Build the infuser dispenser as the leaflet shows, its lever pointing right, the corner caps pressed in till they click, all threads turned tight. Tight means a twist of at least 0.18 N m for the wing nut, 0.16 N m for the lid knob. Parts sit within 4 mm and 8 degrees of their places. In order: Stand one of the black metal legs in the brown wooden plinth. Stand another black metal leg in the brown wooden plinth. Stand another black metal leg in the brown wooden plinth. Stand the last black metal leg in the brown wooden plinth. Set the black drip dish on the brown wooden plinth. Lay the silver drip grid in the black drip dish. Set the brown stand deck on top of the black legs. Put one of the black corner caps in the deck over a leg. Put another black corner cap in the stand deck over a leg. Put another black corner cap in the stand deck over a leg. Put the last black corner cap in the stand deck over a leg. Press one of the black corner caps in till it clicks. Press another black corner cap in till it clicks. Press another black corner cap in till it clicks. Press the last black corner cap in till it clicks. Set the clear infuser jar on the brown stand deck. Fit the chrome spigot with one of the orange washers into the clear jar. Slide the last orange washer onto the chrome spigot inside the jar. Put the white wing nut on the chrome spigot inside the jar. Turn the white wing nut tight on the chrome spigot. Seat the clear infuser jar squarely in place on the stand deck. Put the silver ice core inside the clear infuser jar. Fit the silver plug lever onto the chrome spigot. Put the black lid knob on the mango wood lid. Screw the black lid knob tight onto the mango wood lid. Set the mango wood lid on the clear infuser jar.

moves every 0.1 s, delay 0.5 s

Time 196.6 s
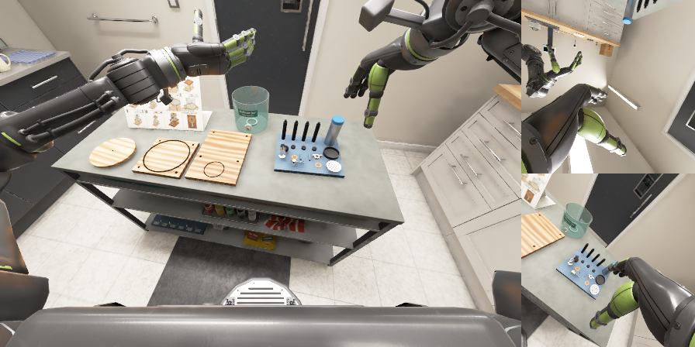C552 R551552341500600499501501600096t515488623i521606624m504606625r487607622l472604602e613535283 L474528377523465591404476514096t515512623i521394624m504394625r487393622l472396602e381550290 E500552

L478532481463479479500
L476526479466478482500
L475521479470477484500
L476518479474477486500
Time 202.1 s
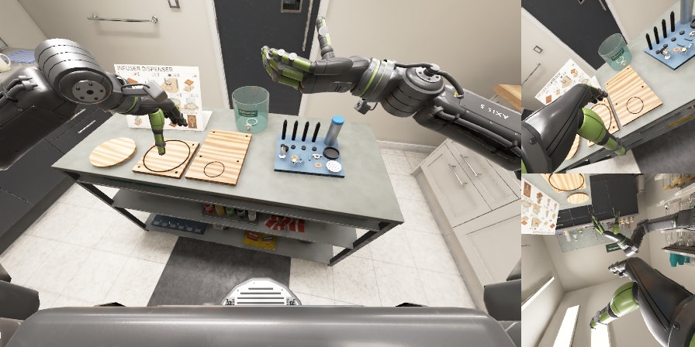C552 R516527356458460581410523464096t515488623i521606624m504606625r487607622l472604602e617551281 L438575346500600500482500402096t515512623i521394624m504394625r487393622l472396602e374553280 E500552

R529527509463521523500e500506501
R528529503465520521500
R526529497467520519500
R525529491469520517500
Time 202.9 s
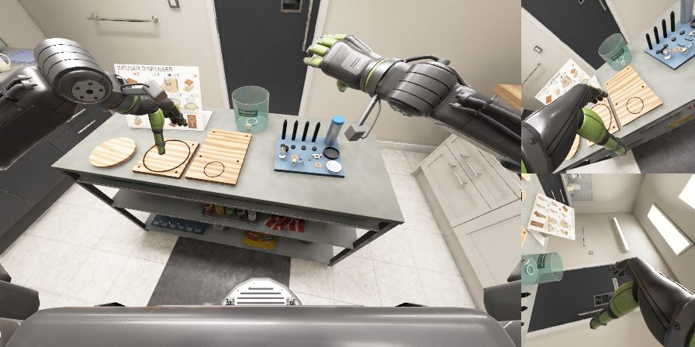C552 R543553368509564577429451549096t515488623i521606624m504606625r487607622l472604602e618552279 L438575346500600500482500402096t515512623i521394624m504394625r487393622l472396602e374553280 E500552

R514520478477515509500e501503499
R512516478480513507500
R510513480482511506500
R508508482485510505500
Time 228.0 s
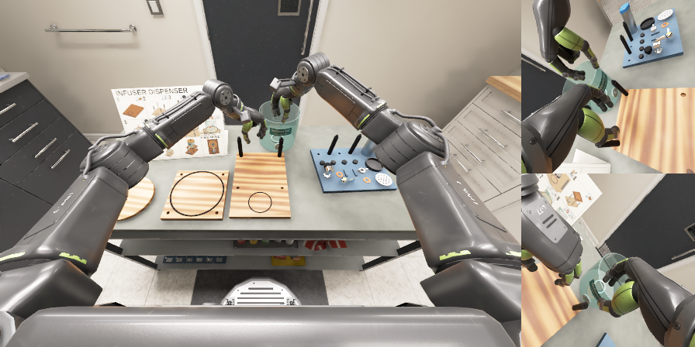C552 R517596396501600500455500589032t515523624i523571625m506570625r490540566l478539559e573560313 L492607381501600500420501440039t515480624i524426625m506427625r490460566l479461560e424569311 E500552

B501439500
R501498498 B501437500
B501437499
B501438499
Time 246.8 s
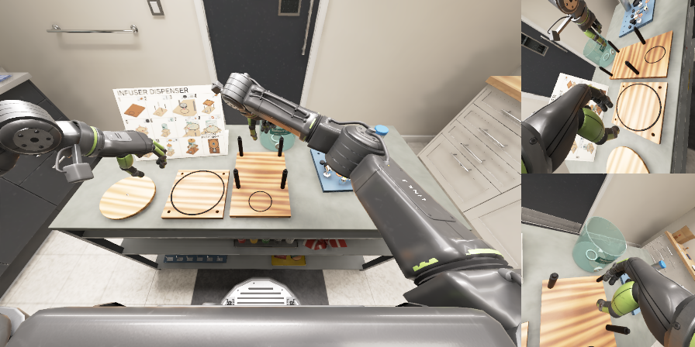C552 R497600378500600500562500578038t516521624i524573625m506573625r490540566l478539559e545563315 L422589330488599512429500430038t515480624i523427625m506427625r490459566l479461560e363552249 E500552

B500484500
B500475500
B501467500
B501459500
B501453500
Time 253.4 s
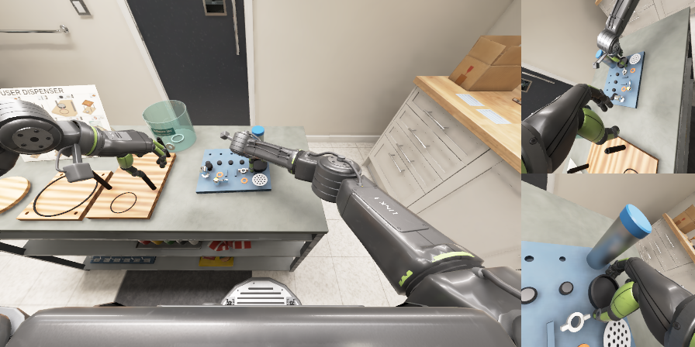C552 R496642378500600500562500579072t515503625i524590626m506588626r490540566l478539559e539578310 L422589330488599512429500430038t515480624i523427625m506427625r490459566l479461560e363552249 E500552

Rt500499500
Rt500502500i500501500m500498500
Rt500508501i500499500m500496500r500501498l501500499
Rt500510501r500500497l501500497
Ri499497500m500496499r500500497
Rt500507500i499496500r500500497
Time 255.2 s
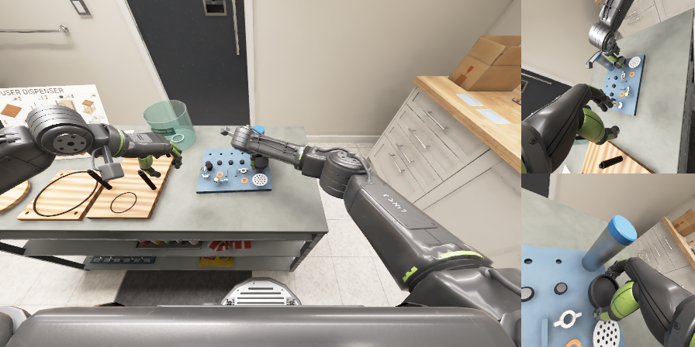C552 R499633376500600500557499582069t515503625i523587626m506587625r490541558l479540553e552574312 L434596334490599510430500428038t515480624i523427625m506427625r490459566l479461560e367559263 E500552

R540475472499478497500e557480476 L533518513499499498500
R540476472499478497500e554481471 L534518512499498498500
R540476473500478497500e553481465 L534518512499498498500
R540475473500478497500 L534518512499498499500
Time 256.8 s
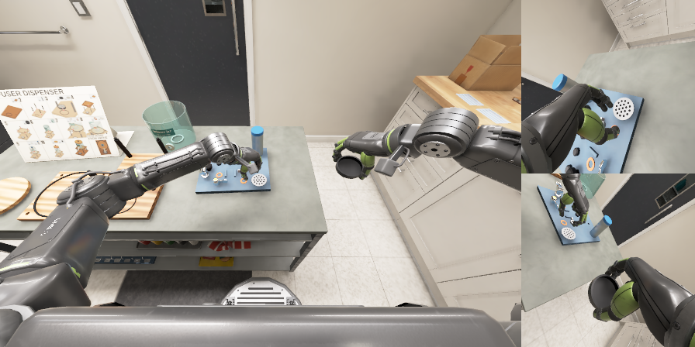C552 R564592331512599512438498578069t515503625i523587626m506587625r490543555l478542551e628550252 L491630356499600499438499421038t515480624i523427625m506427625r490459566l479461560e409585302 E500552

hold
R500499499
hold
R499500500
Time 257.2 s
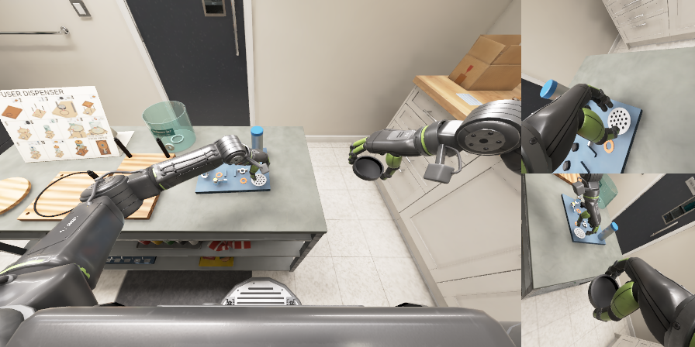C552 R569589328512598513430499571069t515503625i523587626m506587625r490543555l478542551e629550248 L495632358499600499439499421038t515480624i523427625m506427625r490459566l479461560e412586303 E500552

hold
hold
hold
L498510498500500499500t500511500i500489500m500489500
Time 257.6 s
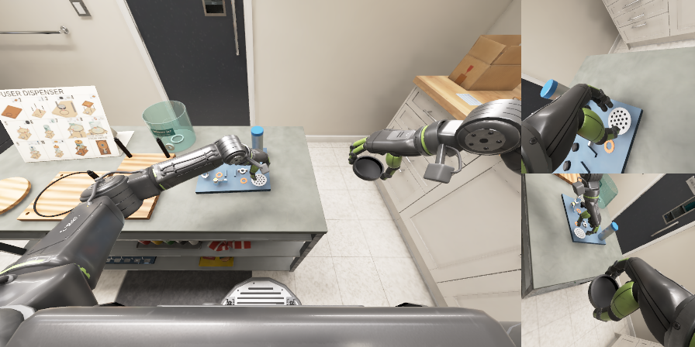C552 R569589328512598513430500572069t515503625i523587626m506587625r490543555l478542551e629550248 L495632358500600499439499421038t515480624i523427625m506427625r490459566l479461560e412586303 E500552

L498521498501501499500t500519500i500481500m500481500
L498523498
L499516499
L499508499
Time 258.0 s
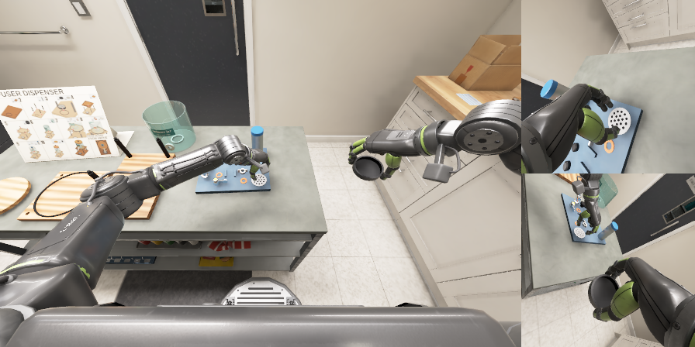C552 R569590328512598513430500572069t515503625i523587626m506587625r490543555l478542551e629550248 L495632358500600499438499421038t515480624i523427625m506427625r490459566l479461560e412586303 E500552

hold
hold
L499499499
hold
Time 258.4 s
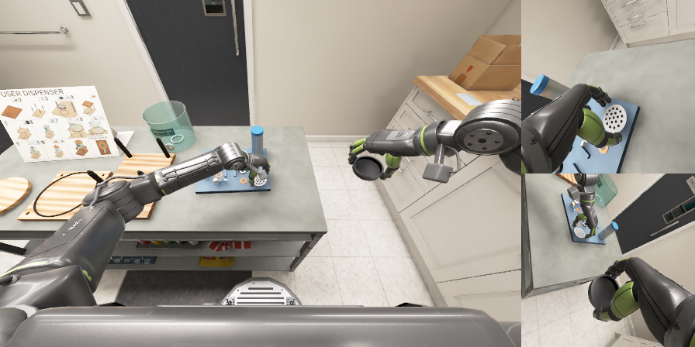C552 R569590328512598513430500572069t515503625i523587626m506587625r490543555l478542551e629550248 L495640358500600500438500422074t515498624i523408625m506409625r490459566l479461560e412590300 E500552

hold
hold
L498499499
hold
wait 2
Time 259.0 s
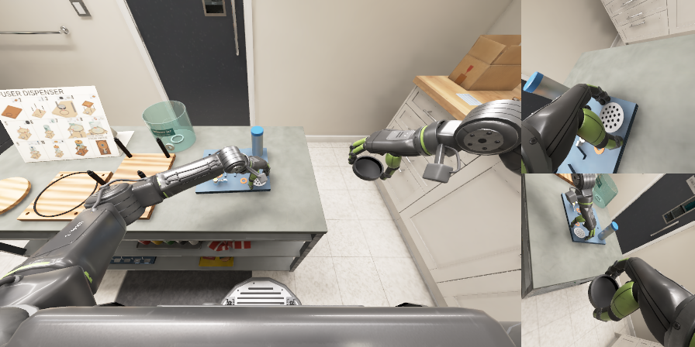C552 R569590328512598513430500572069t515503625i523587626m506587625r490543555l478542551e629550248 L495641358500600500438500422076t515499624i523408625m506408625r490459566l479461560e412591300 E500552

Lt500494500i500505500m500505500
hold
Rt499506500i501497500m500497500r500500501l501499501 Li500505500m500505500
Lt500495500i500505500m500505500
Lt500495500i500505500m500505500
Rt500506500 Lt500495500i500505500m500505500
Lt500501500i500505500m500505500
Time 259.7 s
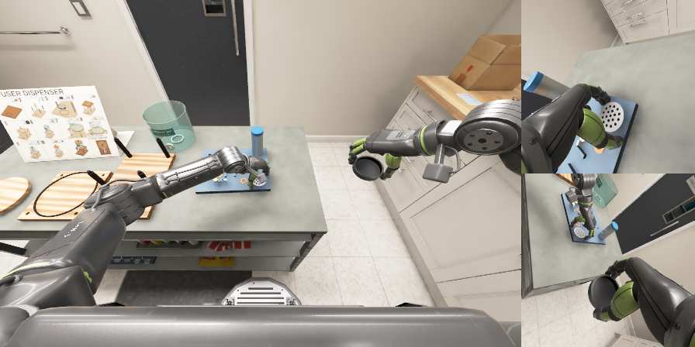C552 R569590328512598513430500572069t515503625i523587626m506587625r490543555l478542551e629550248 L495641358500600500438500422071t515496624i523410625m506410625r490459566l479461560e412591300 E500552

Lt500497500i500501500m500501500
Lt500492500i500502500m500502500r500500498l500499498
Rt501506501i499498500r500499500 Lt501490500r500500497l501500497
Li500503500m500503499
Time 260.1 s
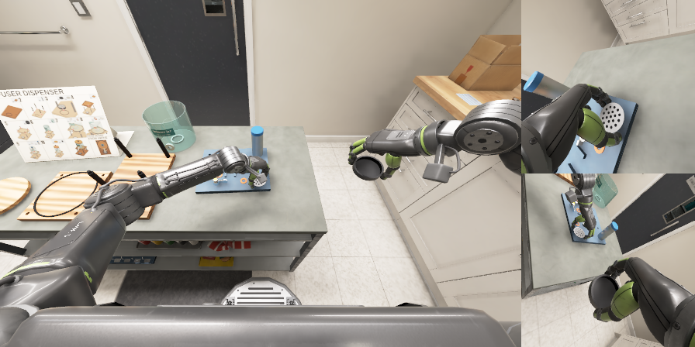C552 R569590328512598513430500572069t514503624i525587626m506588625r490543557l478541552e629550248 L495641358500600500438500422059t515491624i523417625m506417625r490459566l479461560e412591300 E500552

Li500504500m500504499r500500497l501500497
Rt501507500i500496500m499495500 Lr500500497
Lt500492500l500500498
R494499499 L499497499r500500497l500500498
R486500500500501500500 L499493499
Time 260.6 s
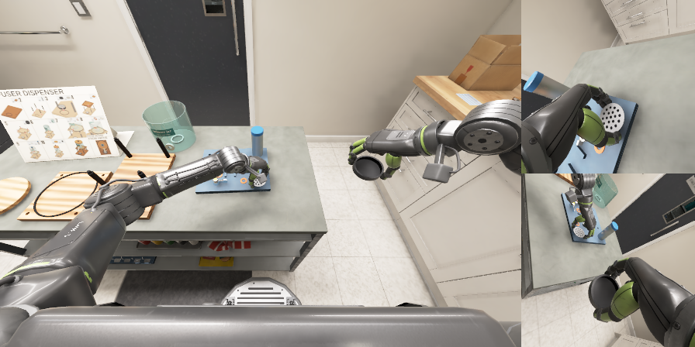C552 R569590328512598513430500572069t514503625i524587626m506587625r490543557l478541552e629550248 L495641358500600500438500422058t515490624i524417625m506417626r490459564l479461557e412591300 E500552

R476502502500502500500 L496484498
R467504504500504500500 L491474496r499499499l500499499
R461505504500504500500 L480469492501501501500e479483500
R460506503500504500500 L466469487
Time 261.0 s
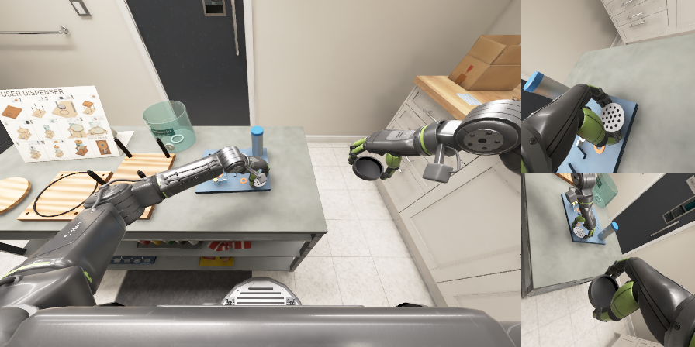C552 R569590328512598513430500572069t515503625i524586626m506587626r490542557l478541552e629550249 L495641358500600500438500422057t515490625i524417625m506417625r490460561l479461555e412590300 E500552

R461505503500504500500e485501539 L457471483501502502500r500499499l500499499
R461505503500504500500e483499539 L455472482502502502500
R461505504501504500500 L456472482502502503500
R461505504500504500500 L456472482501503503500
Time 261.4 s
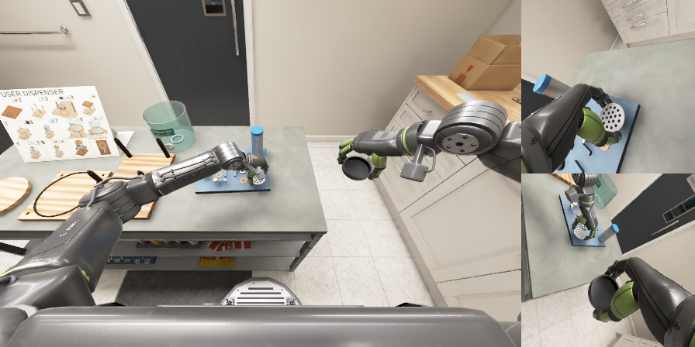C552 R558591330513598512433500574069t515503624i524586626m506587626r490542557l478541552e626550261 L492633357500600501438501422057t515490625i524417625m506417625r490459559l479460553e407586300 E500552

R462505504500504500500 L456472482501503502500
R462506504500504500500m501497499 L455472482502502502500
R461506504501504500500 L456472482502502502500
R462505504501503500500e466502532 L457472482501502502500
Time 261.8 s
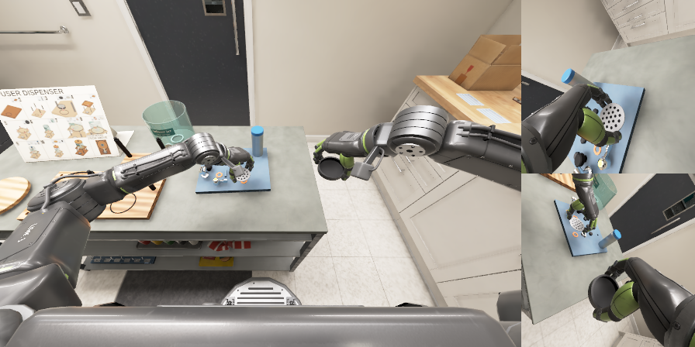C552 R542594332513599511438500578069t515503624i524586626m506587626r490542557l478541552e619551277 L475621350497600504436501423057t515490625i524417625m506417625r490458558l478459552e390578292 E500552

R462505504500503500500e463502530 L457472482501502503500
R462505504500504500500e462502528 L457472483502502503500
R463506503500504500500e460503525 L457473482501502502500
R463504504501504500500 L457472482501502502500
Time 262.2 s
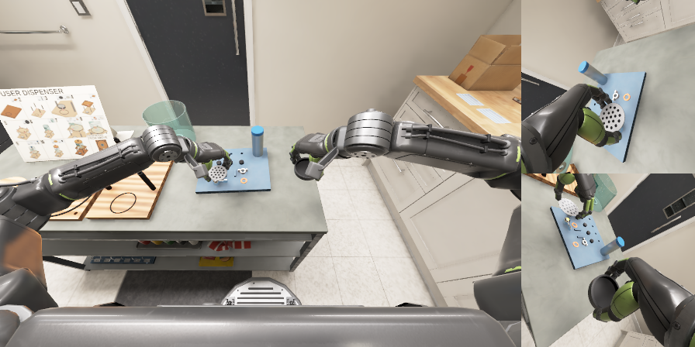C552 R524597335514598510443500582069t515503624i524586626m506587625r490542557l478541552e606553294 L453608342494600507433501426057t515490625i524417625m506417625r490458558l478459552e376569279 E500552

R467504504501503501500 L461474484501502502500
R474504503500503501500 L469479487501502502500
R485502501 L482487492
R494501500 L493493496500500501500
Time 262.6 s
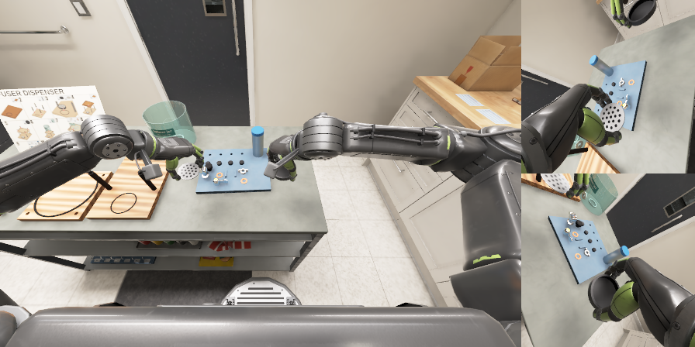C552 R509600337515598509447500585069t515503624i524586626m507587625r490542557l478541552e590553306 L437598336491599510431501428057t515490625i524417625m506417625r490458558l478459552e366559262 E500552

L500497499
hold
hold
hold
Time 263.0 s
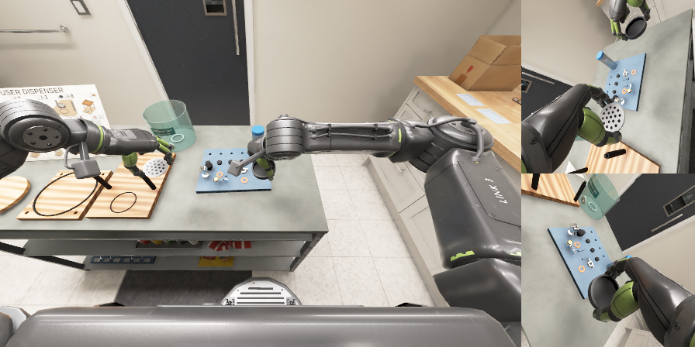C552 R497601339515598508451500587069t515503624i524586626m507587625r490542557l478541552e578555312 L421588331489599512429501430057t515490625i524417625m506417625r490458558l478459552e363552250 E500552

hold
L502499499
L503499499
hold
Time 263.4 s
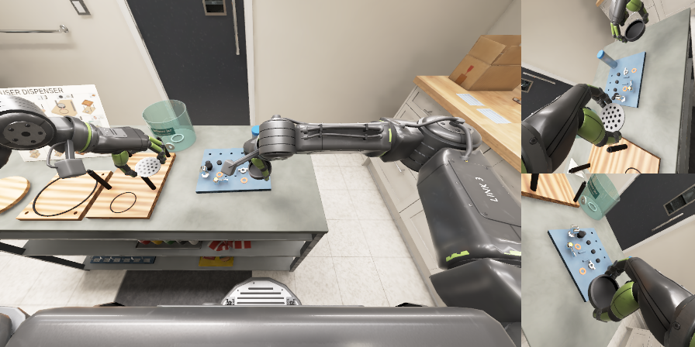C552 R496602339515599508451500587069t515503624i524586626m507587625r490542557l478541552e578555312 L420587330488599512429500430057t515490625i524417625m506417625r490458558l478459552e363552249 E500552

hold
hold
B500501500
B500506500
B499512500
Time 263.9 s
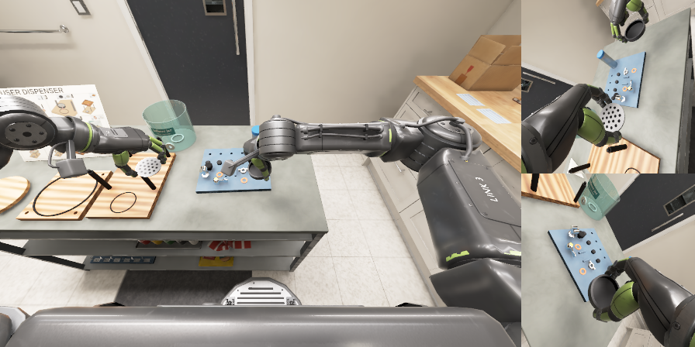C552 R496602339515599508451500587069t515503624i524586626m507587625r490542557l478541552e578555312 L421587330488599512429500430057t515490625i524417625m506417625r490458558l478459552e363552249 E500552

B499518500
L497500498 B498524500
B498531500
B498536500
B498541500
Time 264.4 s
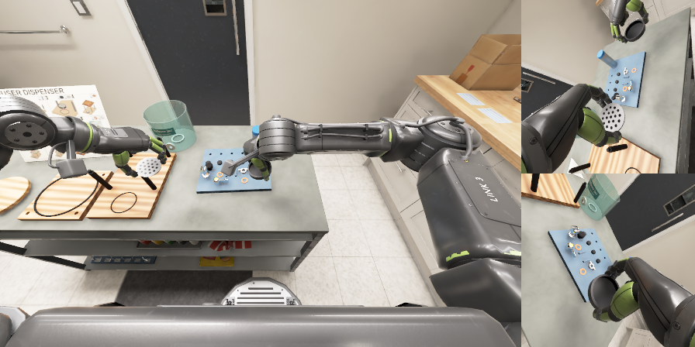C552 R495602339515599508451500587069t515503624i524586626m507587625r490542557l478541552e576555311 L420587330488599512429500430057t515490625i524417625m506417625r490458558l478459552e362552249 E500552

B497545499
B497550499
B497553500
B497556500
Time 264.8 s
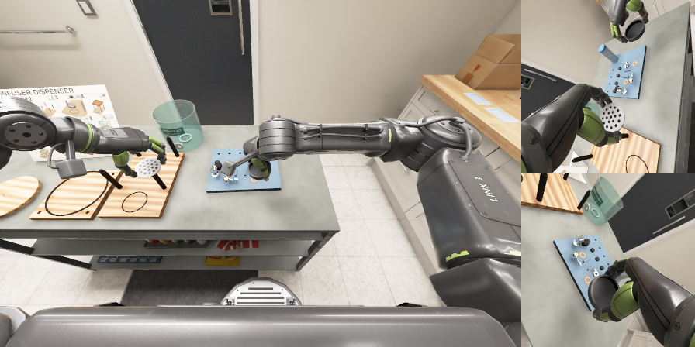C552 R495602339515599508451500587069t515503624i524586626m507587625r490542557l478541552e579555312 L420587330488599512429500430057t515490625i524417625m506417625r490458558l478459552e365552249 E500552

B496558500
B496560499
B496561500
B496562500
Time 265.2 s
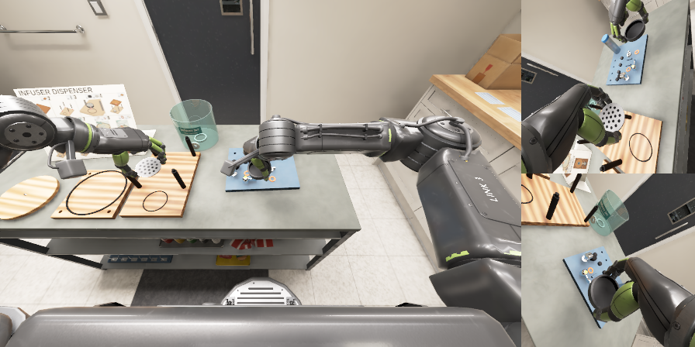C552 R495602339515599508451500587069t515503624i524586626m507587625r490542557l478541552e577555312 L420587330488599512429500430057t515490625i524417625m506417625r490458558l478459552e362552249 E500552

B496562500
B497562499
B497560499
B496557500
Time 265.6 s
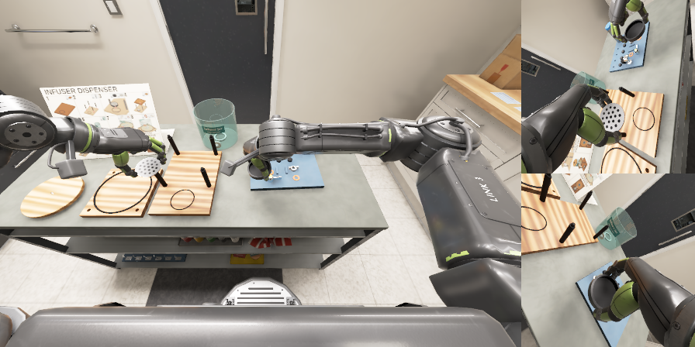C552 R495602339515599508451500587069t515503624i524586626m507587625r490542557l478541552e577555312 L420587330488599512429500430057t515490625i524417625m506417625r490458558l478459552e363552249 E500552

B496554500
B497552500
B498548499
B497544500
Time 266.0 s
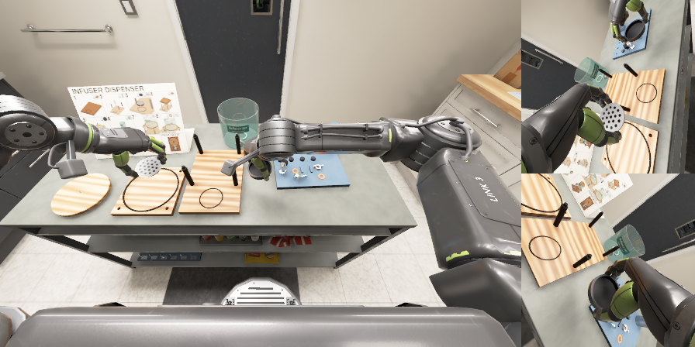C552 R496602339515599508451500587069t515503624i524586626m507587625r490542557l478541552e578555312 L421588330489599512429500430057t515490625i524417625m506417625r490458558l478459552e363552249 E500552

B497538500
B498533500
B499528500
B499523500
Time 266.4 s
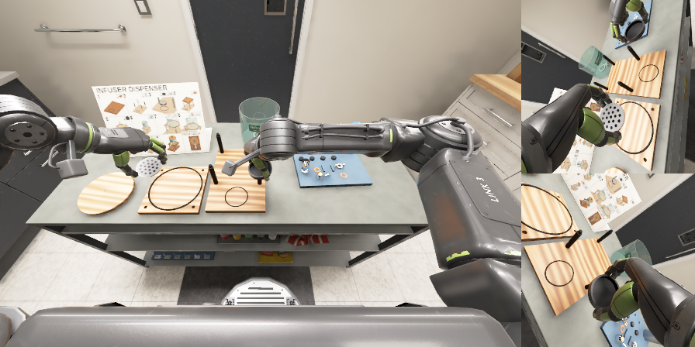C552 R496602339515599508451500587069t515503624i524586626m507587625r490542557l478541552e578555312 L421587330489599512429500430057t515490625i524417625m506417625r490458558l478459552e363552250 E500552

B499516500
B499509500
hold
hold
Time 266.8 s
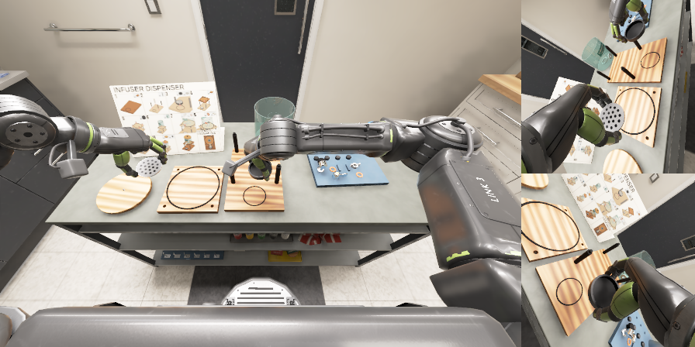C552 R496602339515599508451500587069t515503624i524586626m507587625r490542557l478541552e579555312 L421587330489599512429500430057t515490625i524417625m506417625r490458558l478459552e364552250 E500552

hold
Li498504500r500499500
hold
hold
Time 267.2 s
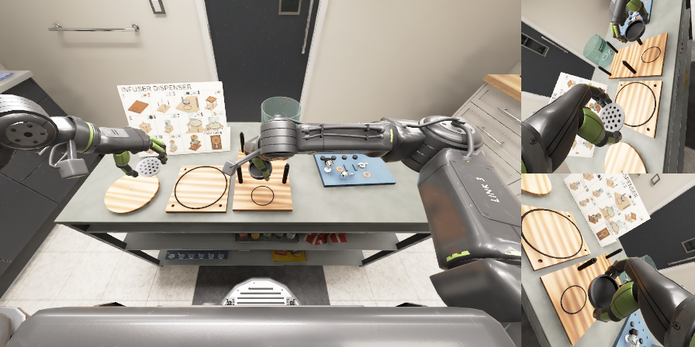C552 R496602339515599508451500587069t515503624i524586626m507587625r490542557l478541552e579555311 L421587330489599512429500430057t515490625i524417625m506417625r490458558l478459552e364552250 E500552

hold
hold
hold
hold
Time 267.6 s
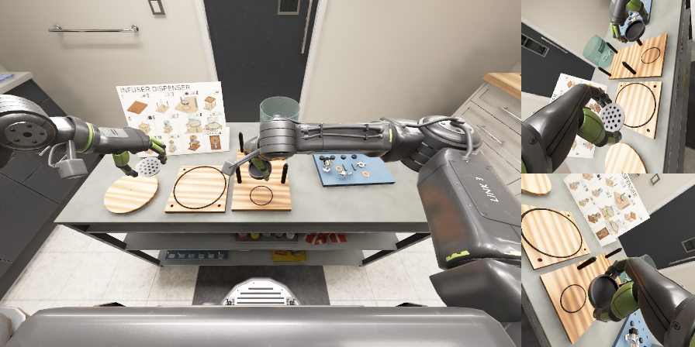C552 R495602339515599508451500587069t515503624i524586626m507587625r490542557l478541552e577555312 L420587330488599512429500430058t515490625i523417626m506417625r490458558l478459552e363552249 E500552

R502515499499500502500
R503532500497500504500
R505540501496500505500
R505538501497500506500
